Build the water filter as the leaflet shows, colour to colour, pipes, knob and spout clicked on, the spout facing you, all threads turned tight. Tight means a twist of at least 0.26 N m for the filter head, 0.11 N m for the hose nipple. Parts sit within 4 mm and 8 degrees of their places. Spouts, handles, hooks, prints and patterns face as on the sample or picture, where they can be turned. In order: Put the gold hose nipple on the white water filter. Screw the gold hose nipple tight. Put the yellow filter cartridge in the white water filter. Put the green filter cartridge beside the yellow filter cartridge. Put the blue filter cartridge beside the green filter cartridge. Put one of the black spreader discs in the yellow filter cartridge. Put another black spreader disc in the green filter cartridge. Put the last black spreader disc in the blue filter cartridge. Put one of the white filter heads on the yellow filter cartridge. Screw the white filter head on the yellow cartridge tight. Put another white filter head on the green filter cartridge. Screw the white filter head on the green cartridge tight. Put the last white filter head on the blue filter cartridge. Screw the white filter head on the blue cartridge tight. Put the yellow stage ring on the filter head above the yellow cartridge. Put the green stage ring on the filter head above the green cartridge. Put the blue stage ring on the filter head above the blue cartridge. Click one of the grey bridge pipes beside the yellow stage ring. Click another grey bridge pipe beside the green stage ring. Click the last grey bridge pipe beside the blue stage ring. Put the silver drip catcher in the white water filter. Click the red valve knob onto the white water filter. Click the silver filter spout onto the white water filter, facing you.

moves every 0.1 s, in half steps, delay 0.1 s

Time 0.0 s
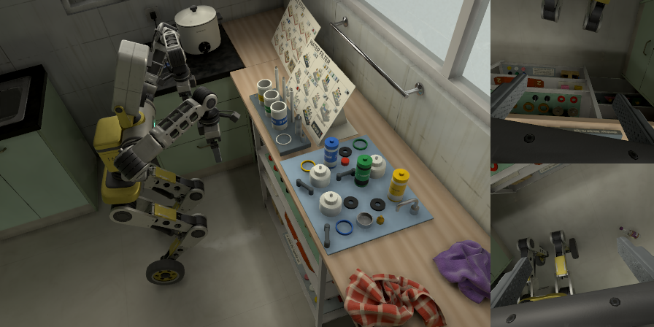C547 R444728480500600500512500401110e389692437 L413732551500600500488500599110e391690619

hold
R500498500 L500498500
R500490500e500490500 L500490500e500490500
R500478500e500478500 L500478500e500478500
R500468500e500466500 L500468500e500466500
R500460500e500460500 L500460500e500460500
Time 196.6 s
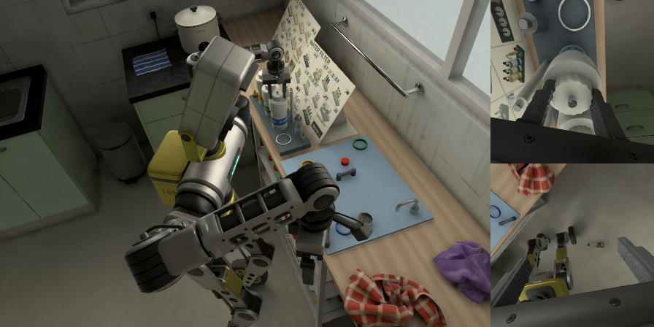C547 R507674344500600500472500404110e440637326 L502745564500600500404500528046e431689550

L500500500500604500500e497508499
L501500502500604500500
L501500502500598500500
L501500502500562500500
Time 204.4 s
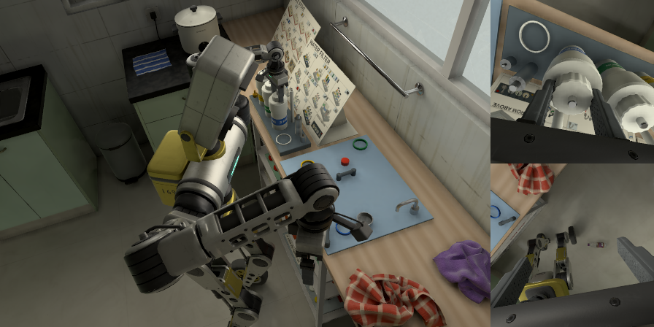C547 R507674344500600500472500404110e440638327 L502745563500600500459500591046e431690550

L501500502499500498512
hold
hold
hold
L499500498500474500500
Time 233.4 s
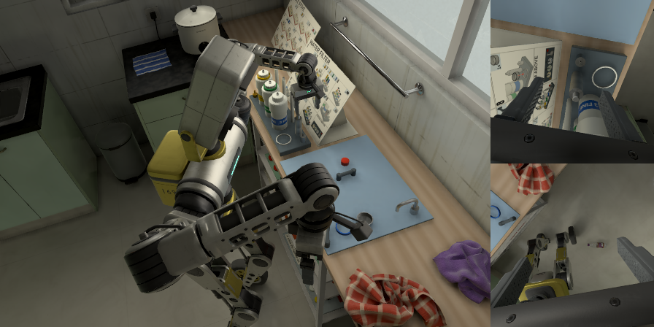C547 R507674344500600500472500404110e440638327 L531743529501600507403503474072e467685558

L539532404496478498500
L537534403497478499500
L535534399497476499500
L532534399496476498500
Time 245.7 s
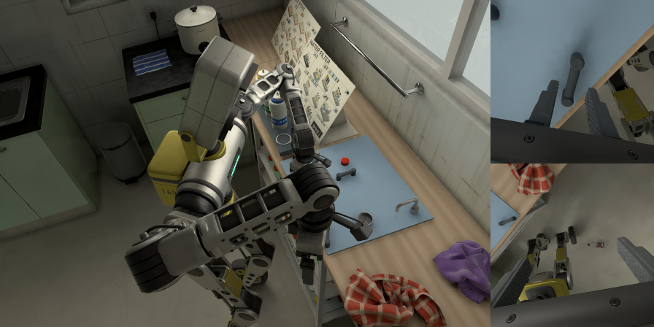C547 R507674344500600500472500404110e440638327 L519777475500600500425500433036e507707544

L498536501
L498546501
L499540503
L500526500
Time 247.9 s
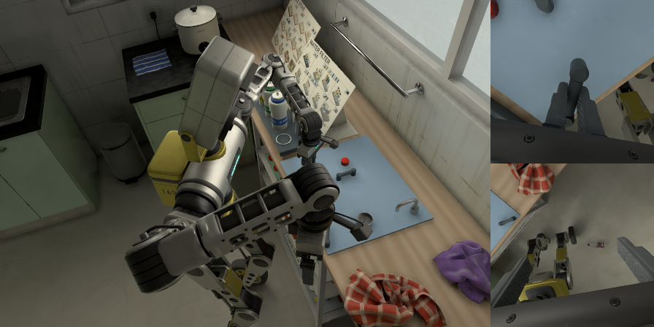C547 R507674344500600500472500404110e440638327 L528766491500600500439500421013e492695554

L529446594500476500500
L522448595500476500500
L516448597500476500500
L510450598503478501500e443484509
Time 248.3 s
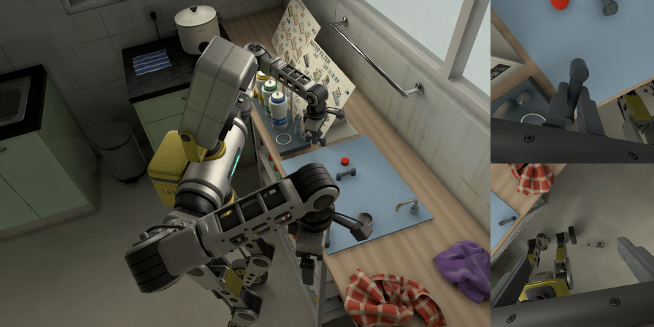C547 R507674344500600500472500404110e440638327 L534756509500600499453499412013e481689557

L507450600503478501500
L500452601500478500500
L493454601500478500500
L488452599502478499500
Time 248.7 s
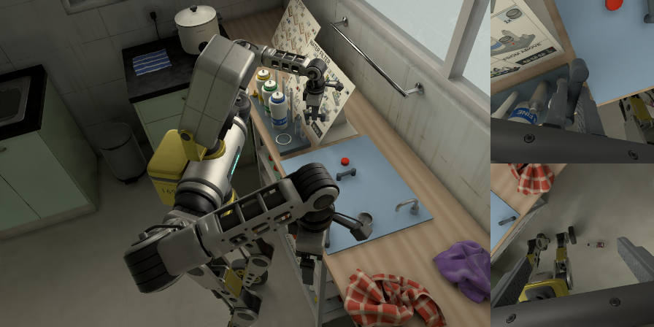C547 R507674344500600500472500404110e440638326 L535744534500600499471499404013e466684558

L483454599503478501500
L477460601501478502500
L472466599500478500500
L464476599500478500500e467498496
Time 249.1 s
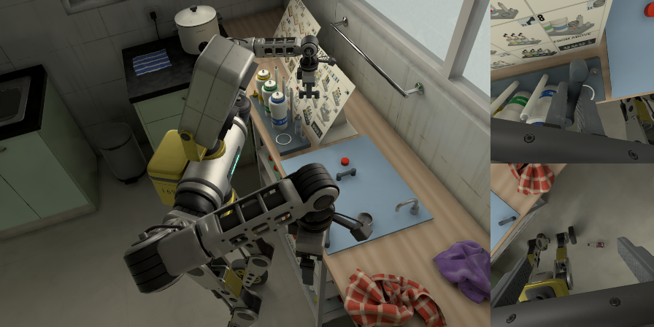C547 R507674344500600500472500404110e440638326 L532735553500600500485500401013e460682558

L458486600503480501500
L455494599503480501500
L448498599500478500500
L442500596500478500500
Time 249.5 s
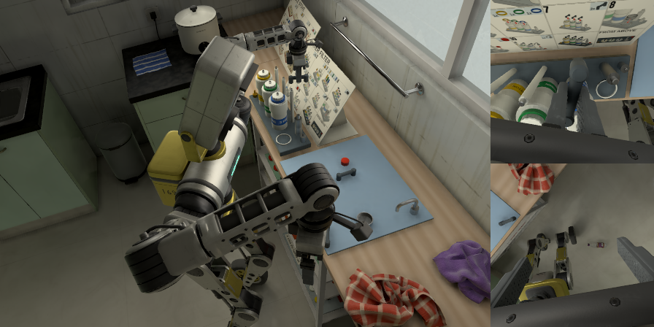C547 R507674344500600500472500404110e440638327 L522731577500600500503500400013e452681557

L437500591503480501500e479500496
L433500589503480501500e482504497
L430500584500480500500e487504498
L435502572500482500500
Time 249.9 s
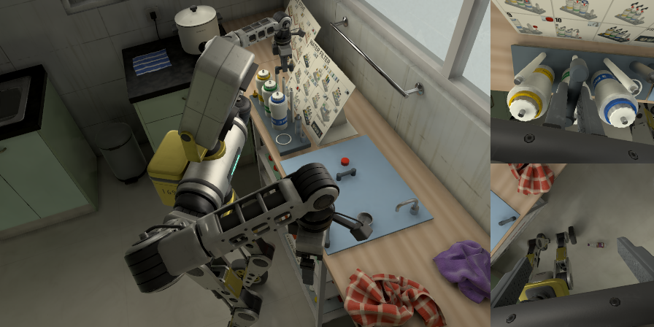C547 R507674344500600500472500404110e440638327 L508731597500600500519500402013e449681556

L443502558501486502500
L460502539503490501500
L476504523
L490502510500498500500
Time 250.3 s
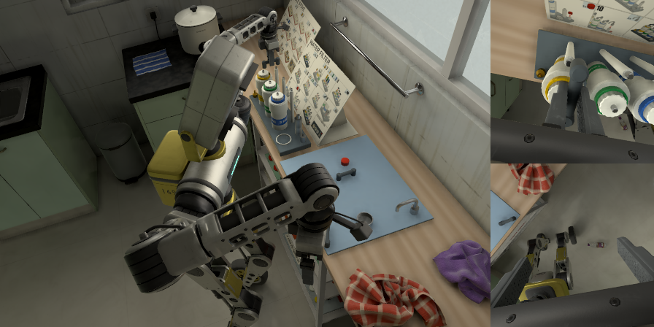C547 R507674344500600500472500404110e440638327 L497732608500600500528500404013e448681556

hold
hold
hold
L502510499
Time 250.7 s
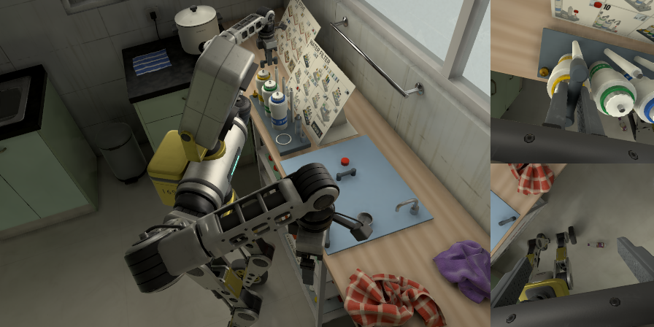C547 R507674344500600500472500404110e440638327 L496732609500600500529500404013e448681556

L502520499
L502528499
L500530500
L500524500
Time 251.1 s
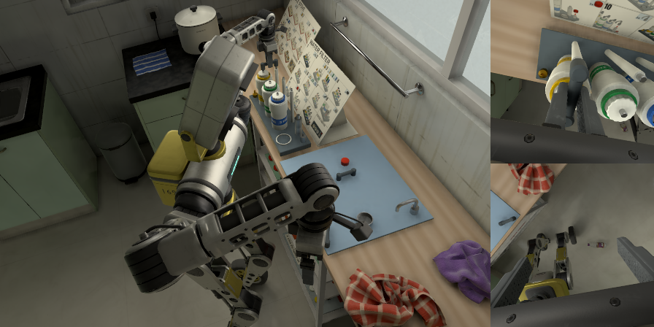C547 R507674344500600500472500404110e440638327 L497737609500600500528500404013e448683556

L500514500
L500506500
hold
hold
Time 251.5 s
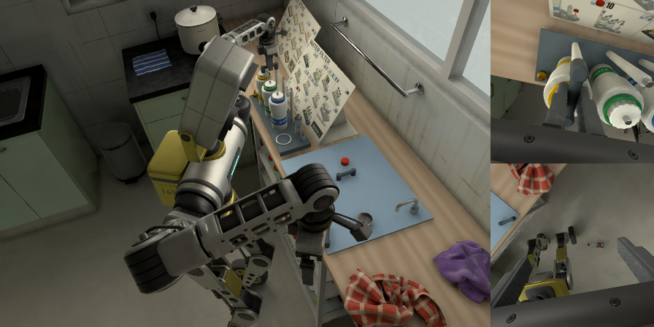C547 R507674344500600500472500404110e440638327 L497739609500600500529500404013e448683556

L500516500
L500526500
L500534500
L500542500
hold
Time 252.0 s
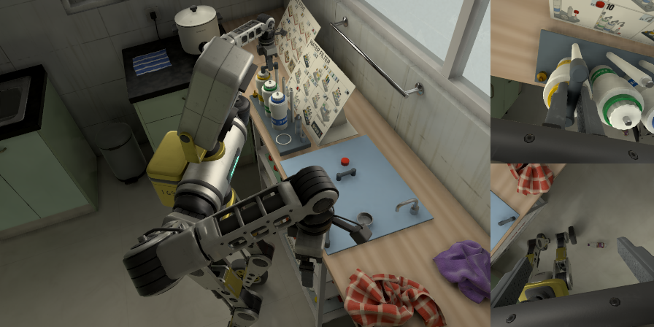C547 R507675343500600501472501404110e440638327 L497739609501600501529501404014e447683556

hold
L500526500
L500514500e500508500
L500510500
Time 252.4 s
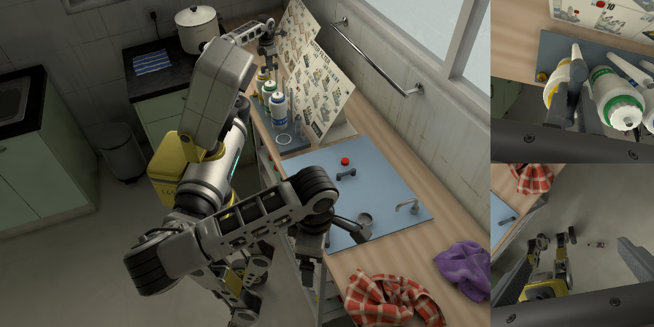C547 R507675343500600501472501404110e440638327 L497740609501600500529500404013e447684556

hold
hold
hold
L500504500
L500496500
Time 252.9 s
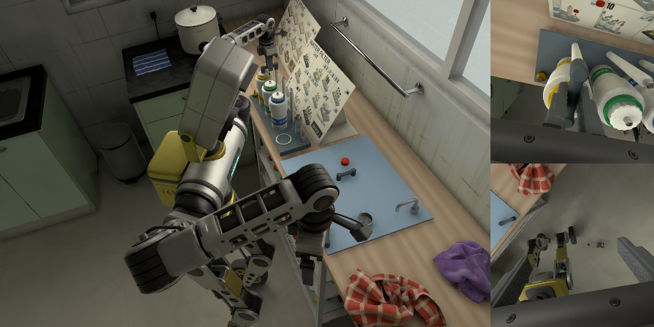C547 R507674344500600500472500404110e440638327 L497740609501600500529500404013e447684556

hold
hold
hold
L502496499501500502521
hold
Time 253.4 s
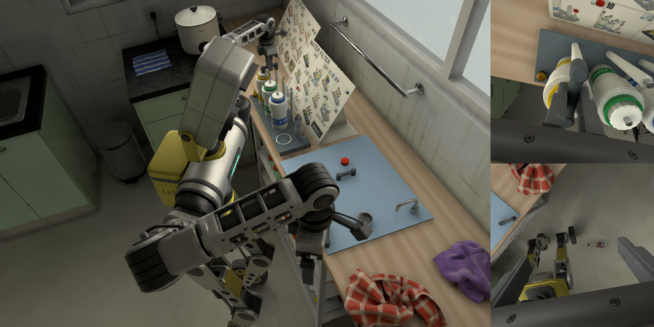C547 R507674344500600500472500404110e440638327 L497739609501600500529500404015e447684556

hold
hold
L498500501
hold
hold
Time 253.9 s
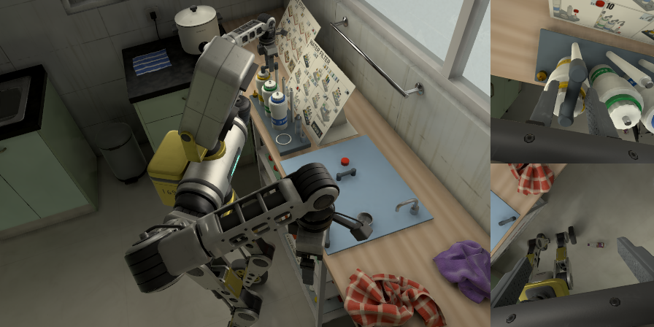C547 R507674344500600500472500404110e440638327 L497739609500600500529500404034e447683556

hold
hold
hold
L500502500
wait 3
L500488500
